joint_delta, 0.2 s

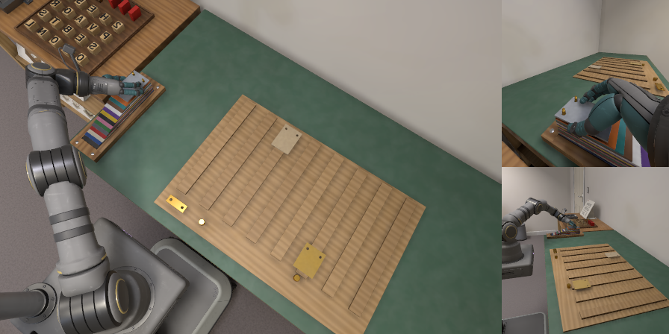R joints -49 63 18 51 105 -94 -7, 507 359 927, 73 0 -68, 11 -99 12, 47, tips 13 7 104, 17 60 105, 4 73 105. Torso joints 512. Base. Camera 246 -202 1702, 30 17 -94, 57 -82 4

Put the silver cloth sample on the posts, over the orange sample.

R499501498509495506508485t500507500i500501500m500493499 B500500500
